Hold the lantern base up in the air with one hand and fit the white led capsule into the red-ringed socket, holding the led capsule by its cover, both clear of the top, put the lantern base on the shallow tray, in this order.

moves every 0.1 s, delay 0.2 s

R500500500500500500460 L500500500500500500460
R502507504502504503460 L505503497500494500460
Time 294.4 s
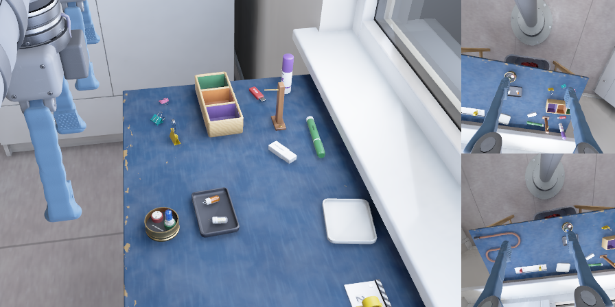C542 R455599354500600500482500598124e452555273 L443613430500600500482500598124e412561507

R506519510505511507460 L514509494500484500460
R510534518510520514500 L525516489500471500460
R514547525515529520463 L534522485500458500460
R516556531519535525500 L540527482500447500460
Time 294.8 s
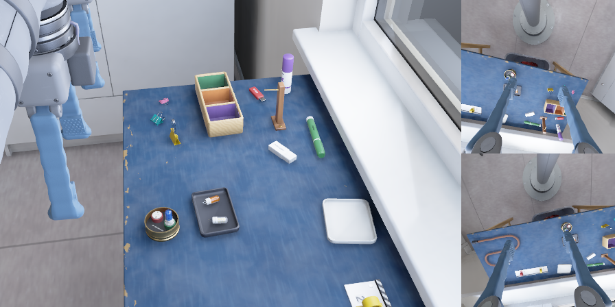C542 R457604356494600505492495600085e453560273 L446615429500600500469500595079e414563505

R518562534521539528500 L545531479500440500460e529532472
R518564537521541529500 L548534478500435499477e529536469
R519564538522543529500 L549536477500433499500e527539467
R518564539522543529500 L548538477500431499500e525539466
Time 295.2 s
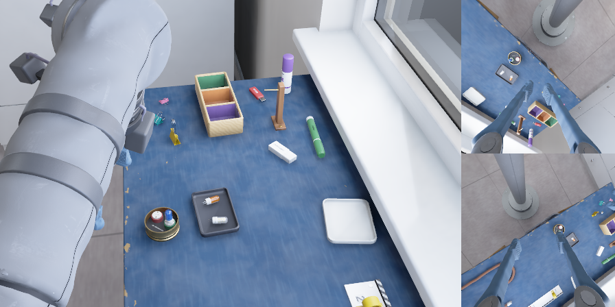C542 R463625368471589535540478589073e452584270 L462625422499600500415499552016e423571496

R517564540522544529500 L548539478500431499500e522540464
R515562540522543529500 L547540478500431499500e520541463
R514560541521542528500 L546541478501431499500e517537462
R511554538520539526500 L544543478501431499500e515532462
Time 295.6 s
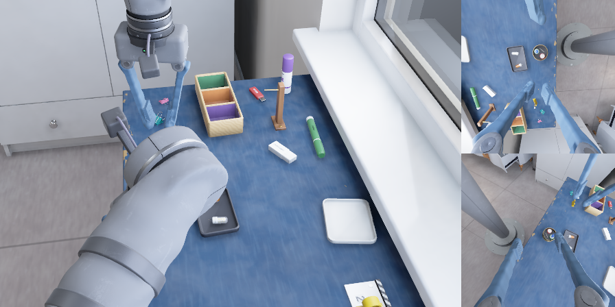C542 R468645381470567568582481555073e443610268 L477638414498600500402498479016e431584485

R509548535517534523500 L542545479501431498500e514525463
R505538529514527517500 L539547480501433498500e511521465
R503529523509519511500 L535549482501434498500e509520466
R501519516506511506500 L529547485500440498500e506521470
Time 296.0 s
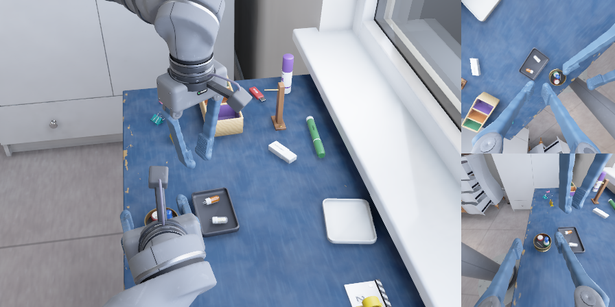C542 R470658391482549585597496523073e430629270 L488650408498600500435499424016e436592472

R500511510 L522543488500448498500e504519476
L514536491500460498500e501515483
L509530494500473499500
L504522497500485499500
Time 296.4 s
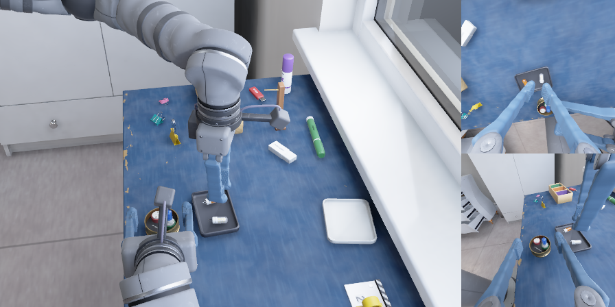C542 R470663395487544589599500514073e426635272 L497665404499600500495500400016e438598463

L502513498
L501506499
hold
hold
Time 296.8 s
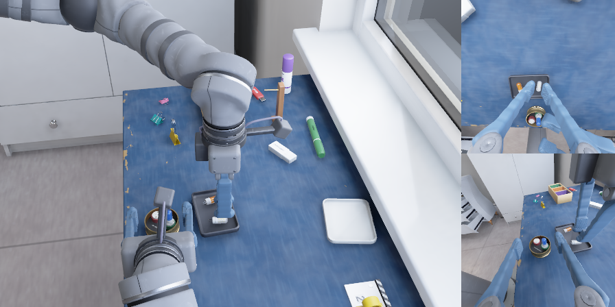C542 R470664395487544589599500514073e426635272 L497670403500600500504500400016e438601461

hold
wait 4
R499509507 L500508499500499500500
R498517513 L501516499500498500500
R497524520 L500520499
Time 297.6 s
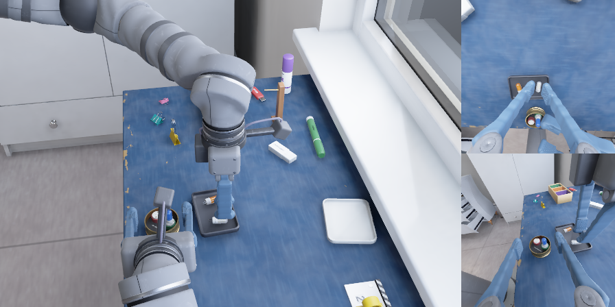C542 R471664395488544589599500514073e426635272 L497670403500600500504500400016e438601461

R497525522 L501519499500498500500
R497522520 L500513499
R498517516 L500509499
R499511509 L500505500
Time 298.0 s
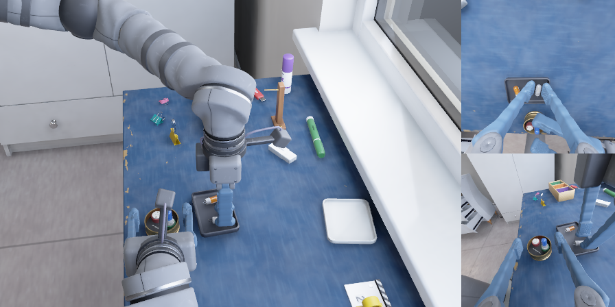C542 R470671402487543589599500514073e426639278 L498676403500600500506500400016e437604460

L500504500
hold
R500500501500501500460 L500503500500500500484
R500500501500501500460
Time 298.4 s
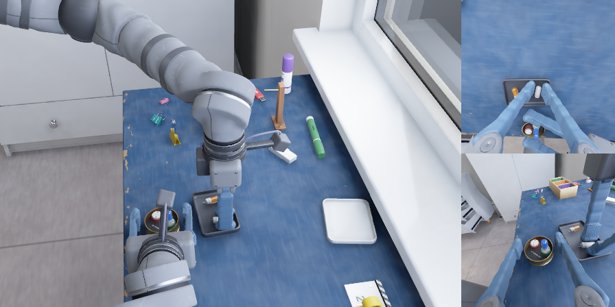C542 R469674404487544589599500514073e426640280 L498677403500600500506500400016e437605460

R500500500500500500460
R501500500500500500460
R501500500500500500460 L499503501
R501500500500500500490
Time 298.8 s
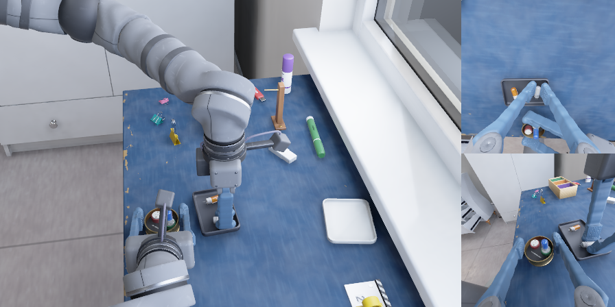C542 R469674404488544589599500513055e426640280 L498677402500600499506499400010e437605460

R500500500500500500490
R500500500500500500490
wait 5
L499492501500501500500
L500482501498502499500
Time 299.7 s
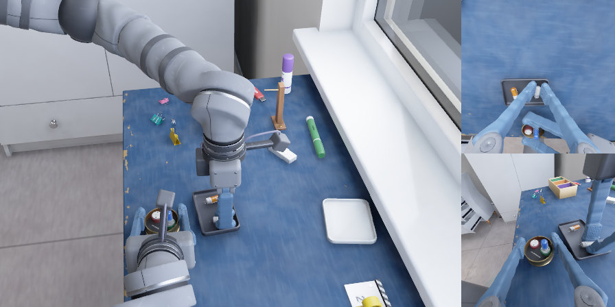C542 R469674404488544589599500513055e426640280 L498677402500600499506499400010e437605460

L500469499492509496500
R500498500 L501461498485516492500
R501490500 L500453497477524488500
R502479501501499501500 L500446497471530485500
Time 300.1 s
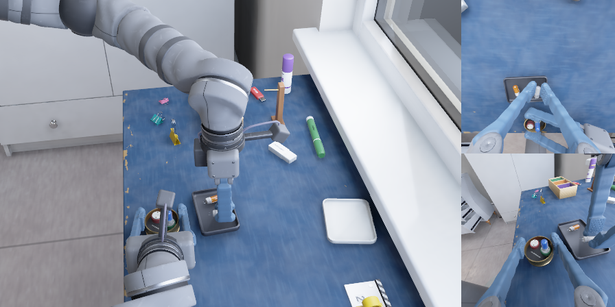C542 R469674404488544589599500513055e426640280 L498668402505599490495490401010e436603466

R504463501506497504500e506496502 L499440497468533483500e469513551
R507451502512494509500 L498437496466535482500e470515542
R513440503518492513500 L497436496465536482500e474515532
R518433504522490516500 L496435496465536482500e480512523
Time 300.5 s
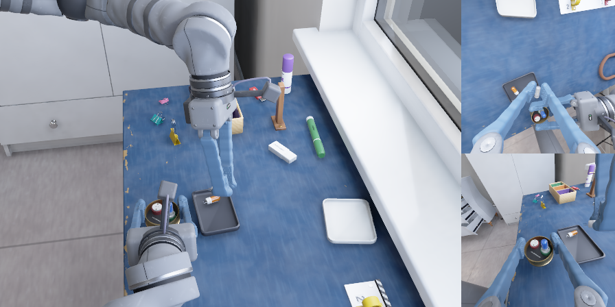C542 R471663404483537591598504517055e428639280 L497649401512588455457463417010e427606482

R522430505524490516500 L495435497465536482500e487509513
R525432504524490516500 L493435497465536482500
R525439504522491515500 L490436497465535482500
R524447503519492513500 L487441497466533483500
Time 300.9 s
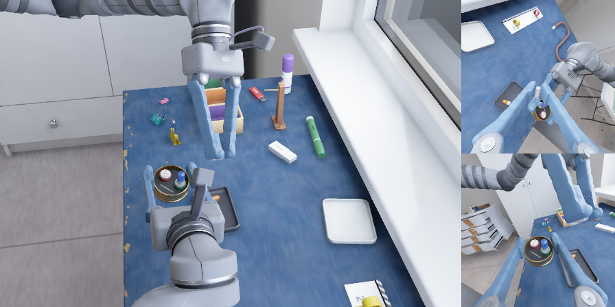C542 R478641406468509594594516530055e434638289 L495629400502564423424451458010e422608487

R520458503513494509500 L483455496471528486500
R516468502 L481471495478522489500
R510480502503499502500 L483489495486514493500
L487502497
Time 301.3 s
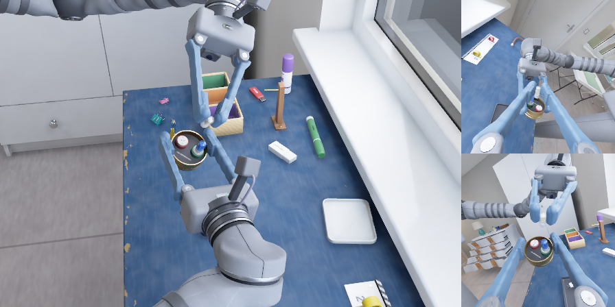C542 R484628406462493592590520539055e440635298 L490615399484540409409458497010e424609485

R502496501 L492506498
R501499500 L496505499
hold
hold
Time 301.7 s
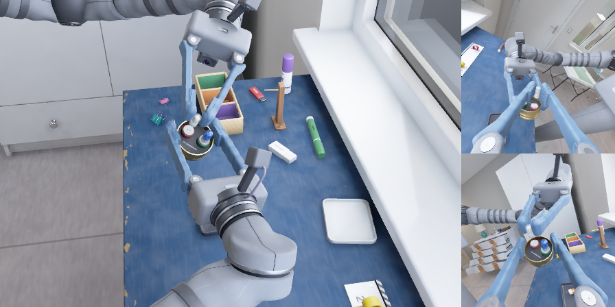C542 R485626407462492592590520539055e441634298 L487616398482536409409459502010e423611485

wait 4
L499502502498504502500
L499505503496507503500
L498507505495510504500
L498507505495510504500
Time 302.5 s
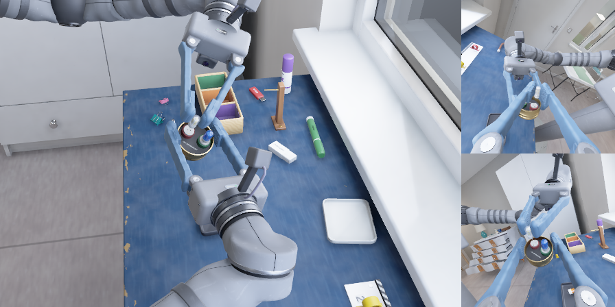C542 R485626407462492592590520539055e441634298 L487617399478534409409458506010e424611484

L498505504497508503500
L499504503
L499504502
L499504502
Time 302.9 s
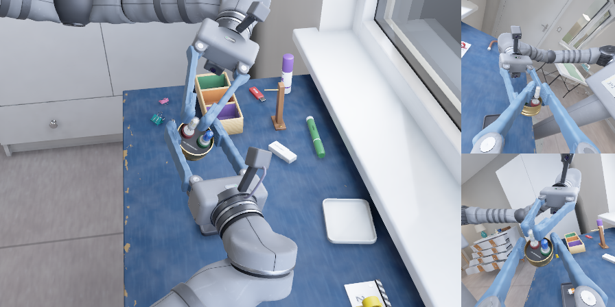C542 R485626407462492592590520539055e441634298 L487619400469529410412455516010e427608480

L498504502
hold
hold
L499502501
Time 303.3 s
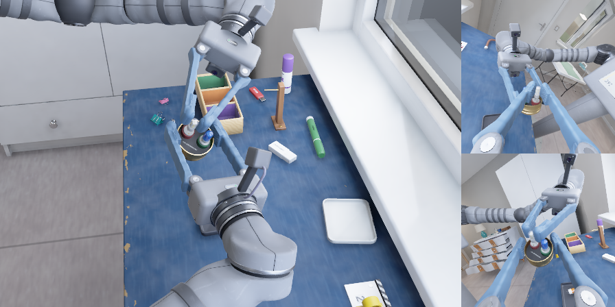C542 R485627407462492592590520539055e441634298 L486620400468529410412455516010e427609481

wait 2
L499503501
L499505502
L498506503
L498507503
L497508503
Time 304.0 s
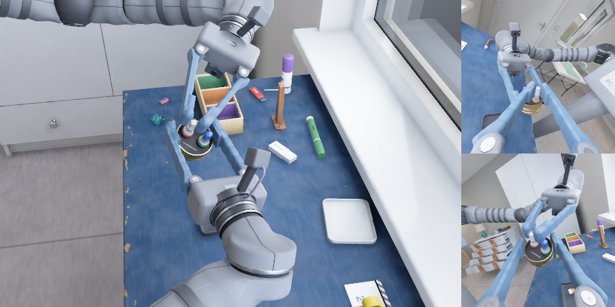C542 R485627407462492592590520539055e441634298 L486620401468529410412455517010e426609481

L497508503
L497509503
L497508503
L498508503
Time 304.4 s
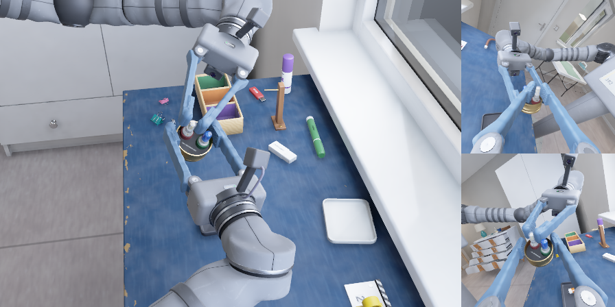C542 R484627407462493592590520539055e441635298 L486621401468529410412456517010e426610481

hold
L499505501
L500502500
L501500499
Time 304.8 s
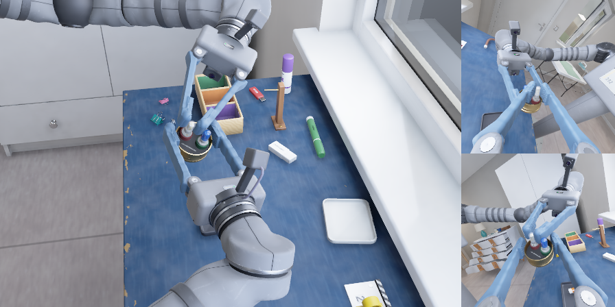C542 R484628407462493592590520539055e441635299 L485622401468528409412456517010e425610482

L502498498
L502498498
L502498498
hold
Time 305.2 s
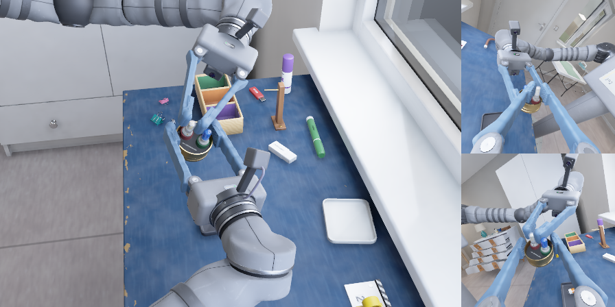C542 R485627407462492592590520539055e441634299 L486621401468529410412455517010e426609481

hold
hold
L501499499
L501497499
L502495499497498498500
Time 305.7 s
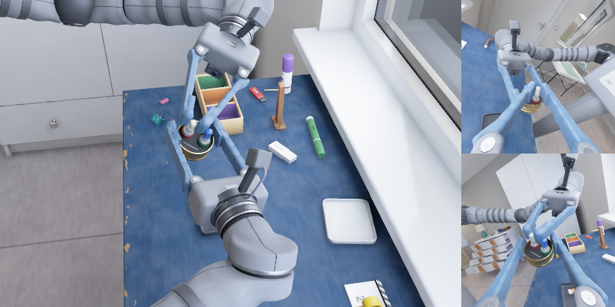C542 R485626407462492592590520539055e441634298 L486621401468529410412455517010e426609481

L501495500495496496500
L501497501495496496500
L499500501
L499502501498499499500
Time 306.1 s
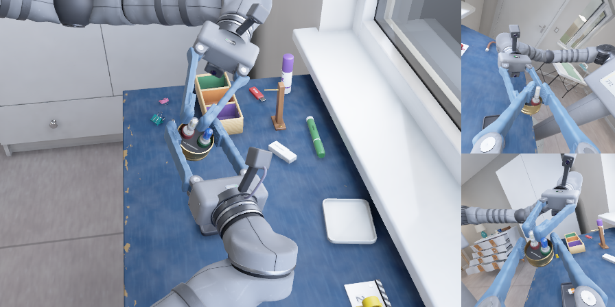C542 R485626407462492592590520539055e441634298 L486619401472527408410459515010e425611482

L498503501
L498504501
L499504501
hold
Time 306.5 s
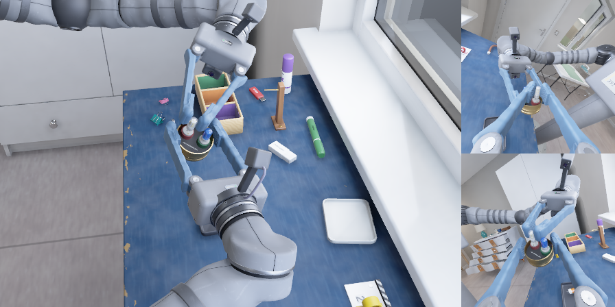C542 R485627407462492592590520539055e441634298 L486620401473525407410459516010e424612483

hold
hold
L499504501
L498506502
L497508502
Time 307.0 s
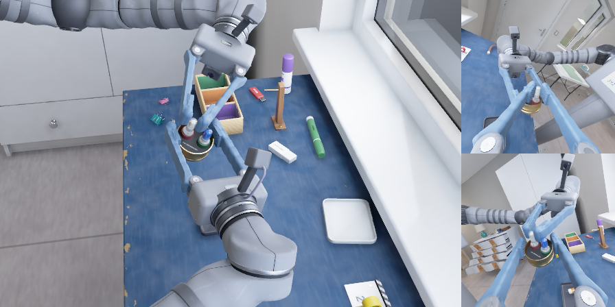C542 R485627407462492592590520539055e441634298 L486620401472525407410459516010e424612483

L497510502
L497511502
L498511502
L498511502
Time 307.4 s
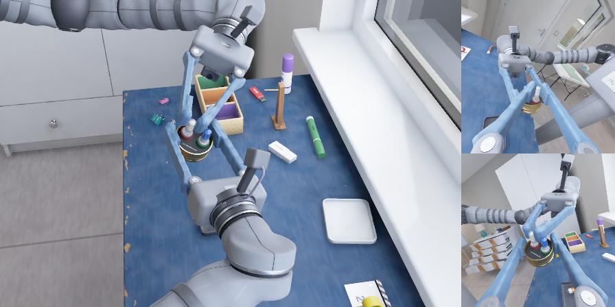C542 R484628407462493592590520539055e441635298 L485621401473525407410460516010e423613483

L498511502
hold
hold
L499506501
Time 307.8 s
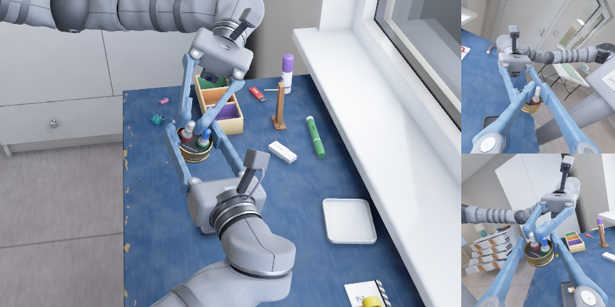C542 R484628407462493592590520538055e441635298 L485622402472524407410460516010e422613483

L500503500
L501500499
L502499499
L502499499
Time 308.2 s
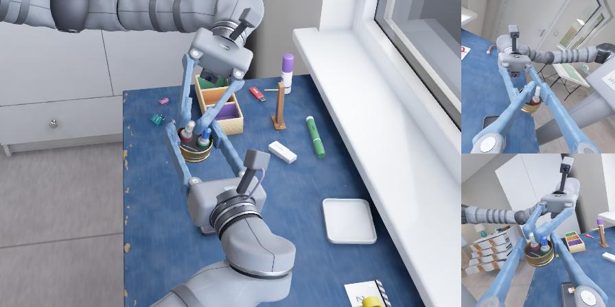C542 R485627407462492592590520538055e441635298 L485622402473524407410460516010e423613483

L501499499
hold
hold
hold
